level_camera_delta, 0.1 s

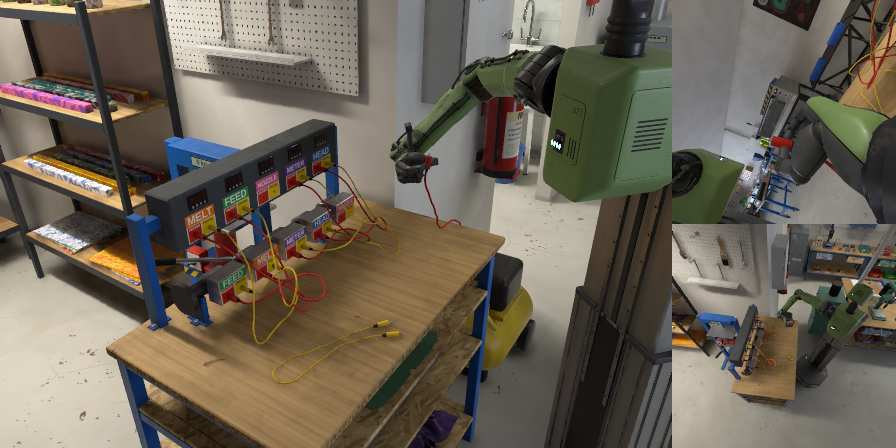R 209 510 1232, 61 -23 -76, -77 7 -64, 2, tips 17 34 106, 18 57 108, 6 45 63, -10 43 56. Base. Camera 855, -2 47 88, 100 3 0

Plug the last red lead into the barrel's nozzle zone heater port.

R499498499499499500498t502520488i505479485m500499500r500500500 B500500500
